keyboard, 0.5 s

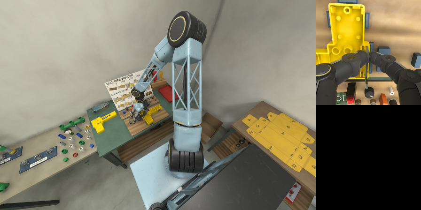R -138 804 544, 0 100 -9, -85 -5 -53, 0, tips 0 -12 175, 30 95 176, 0 9 177, -30 95 176. Base. Camera 875, 0 77 63, 100 0 0

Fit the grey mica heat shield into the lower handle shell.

> a1 f9 w2
